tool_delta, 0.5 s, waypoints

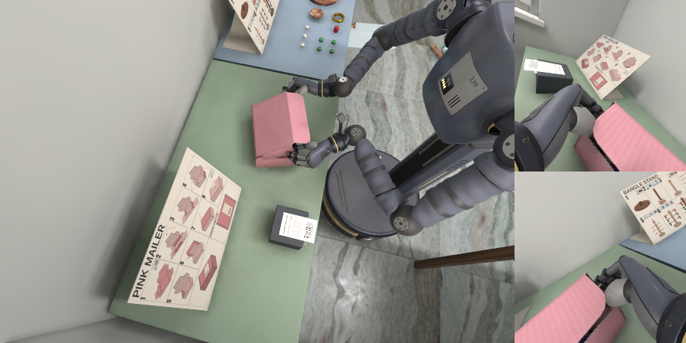R 107 866 664, -77 44 -46, -55 -11 83, 1, tips 15 38 124, 23 56 127, 4 51 125, -11 44 121, -28 49 109. L 124 865 438, -84 44 31, 39 11 91, 0, tips 15 -38 124, 16 -54 126, 4 -52 125, -12 -45 120, -28 -49 109. Base. Camera 973, 1 92 39, 100 -1 0

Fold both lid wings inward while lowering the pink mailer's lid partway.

R493498505502497500499t505537480i496472486m501489495r499501499l500500500 L497503502498497501512t500507500i502490501m500492500r500493500l500492500 B500500500
